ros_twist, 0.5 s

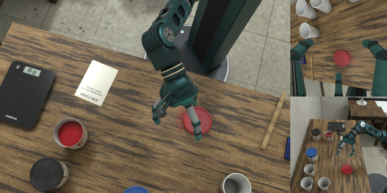R 374 399 173, 6 49 -87, 6 -87 -48, 127, tips 0 -74 153, 61 35 153, -61 35 153. Camera 546 501 966, -13 -25 -96, -89 47 0

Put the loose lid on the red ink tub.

twist: {linear: {x: -0.124, y: 0.038, z: -0.106}, angular: {x: 0.54, y: 0.08, z: -0.31}}
gripper: {position: 0.131}
thumb: {thumb_x: 0.000, thumb_y: 0.006, thumb_z: -0.001}
index: {index_x: 0.003, index_y: -0.001, index_z: -0.001}
middle: {middle_x: -0.003, middle_y: 0.001, middle_z: -0.001}
